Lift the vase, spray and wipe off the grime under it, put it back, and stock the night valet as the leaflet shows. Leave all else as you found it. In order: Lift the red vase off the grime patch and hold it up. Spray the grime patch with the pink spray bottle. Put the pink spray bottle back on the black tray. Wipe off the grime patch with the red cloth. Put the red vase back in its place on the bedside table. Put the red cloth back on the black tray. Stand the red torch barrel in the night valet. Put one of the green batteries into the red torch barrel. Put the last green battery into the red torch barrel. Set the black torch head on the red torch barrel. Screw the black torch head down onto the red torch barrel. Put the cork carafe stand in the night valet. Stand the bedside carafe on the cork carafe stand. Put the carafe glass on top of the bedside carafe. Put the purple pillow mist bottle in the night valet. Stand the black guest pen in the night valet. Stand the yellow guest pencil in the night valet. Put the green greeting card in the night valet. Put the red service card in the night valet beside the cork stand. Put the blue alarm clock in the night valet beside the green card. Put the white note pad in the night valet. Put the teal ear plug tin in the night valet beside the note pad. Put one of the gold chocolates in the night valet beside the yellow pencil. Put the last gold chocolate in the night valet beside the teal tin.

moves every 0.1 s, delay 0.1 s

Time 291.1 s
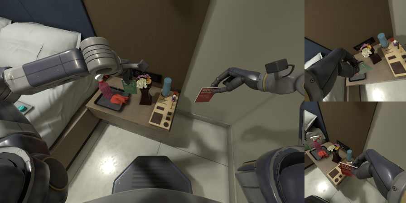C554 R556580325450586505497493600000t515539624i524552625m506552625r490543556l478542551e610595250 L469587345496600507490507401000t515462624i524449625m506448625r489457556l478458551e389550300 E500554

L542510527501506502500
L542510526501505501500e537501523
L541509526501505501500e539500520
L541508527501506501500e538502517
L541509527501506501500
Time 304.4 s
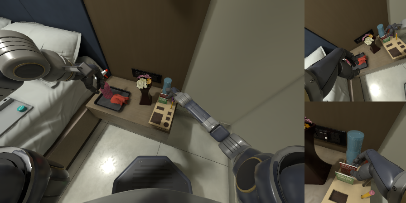C554 R522662382455586524535492593011t515533624i523560625m506560626r490541559l478540554e578616277 L440580326500600500483500401012t515467624i523440626m506440625r490459566l479461559e369552265 E500554

R500495499r500500504l500500503e503497503
R500476499r500500502l500500502e508493505
R501455499r500500502l500500502e512489507
R502447497500500499500e513487509
R503448493499499498500r500500502e514486509
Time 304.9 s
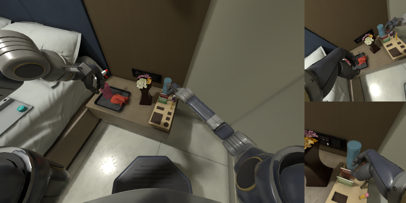C554 R522649381455586525536492593012t515533624i523560625m506560626r490541565l478539559e581613279 L440580326500600500483500401012t515467624i523440626m506440625r490459566l479461559e369552265 E500554

R507453482498498496500e517486504
R512457472497497493500e519485499
R514460467496496491500m501500500e520484498
R515462465496496491500e519483500
R515463465496496491500e519482501
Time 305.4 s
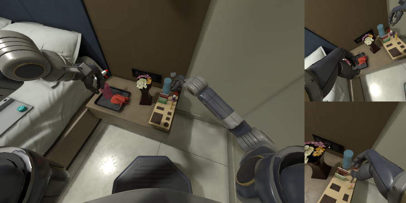C554 R528625368465592519530492595012t515533624i523560625m506560626r490541566l478539559e590606280 L440580326500600500483500401012t515467624i523440626m506440625r490459566l479461559e369552265 E500554

R515463465495496491500e518479503
R515463465495496491500e517476504
R515462465496496491500e516474505
R515462465496496491500e514473507
R515462465495496491500e513471508
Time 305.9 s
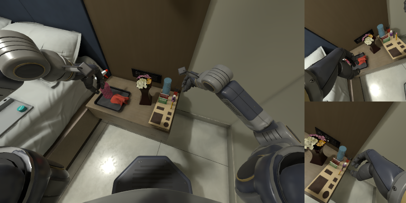C554 R537604349480598510522494597012t515533624i523560625m507560626r490541566l478539559e600594281 L440580326500600500483500401012t515467624i523440626m506440625r490459566l479461559e369552265 E500554

R515462466495497491500e513467508
R515462466496497491500e518453504
R514462465496496491500e523438496
R513465467496496492500e521437488
R508478480497498495500e513461490
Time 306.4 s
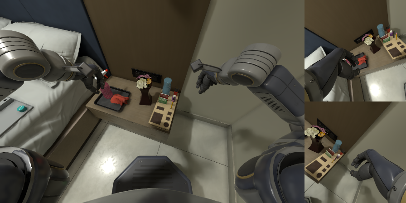C554 R546584329498600502515498599012t515533624i523560625m507560626r490541566l478539559e610571282 L440580326500600500483500401012t515467624i523440626m506440625r490459566l479461559e369552265 E500554

R502492494e503485497
hold
hold
hold
R500499499
B501501502
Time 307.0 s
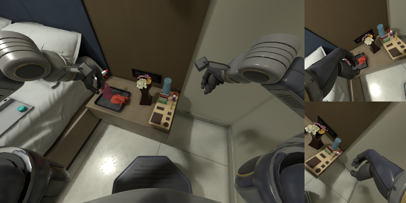C554 R547581326501600500514500599012t515533624i523560625m507560626r490541566l478539559e613560280 L440581326500600500483500401012t515467624i523440626m506440625r490459566l479461559e369552265 E500554

B503505508
L500500500 B507511517
B510517527
B513522536
B516527544
